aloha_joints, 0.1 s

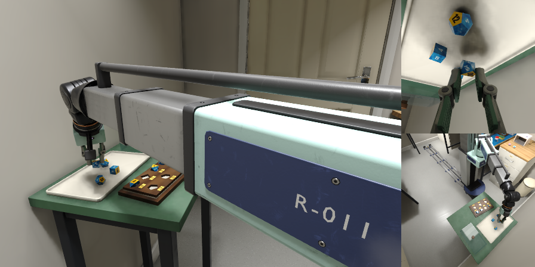R joints 30 92 139 129 -10 -66 23, 749 -444 61, 30 -36 -88, 77 64 0, 22. Torso joints 567. Base. Camera 274 89 337, 26 -92 -31, -96 -26 -2
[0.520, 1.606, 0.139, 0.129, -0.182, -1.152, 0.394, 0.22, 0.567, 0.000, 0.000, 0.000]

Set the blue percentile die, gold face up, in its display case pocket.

[0.630, 1.625, 0.119, 0.109, 0.045, -1.139, -0.100, 0.17, 0.567, 0.000, 0.000, 0.000]
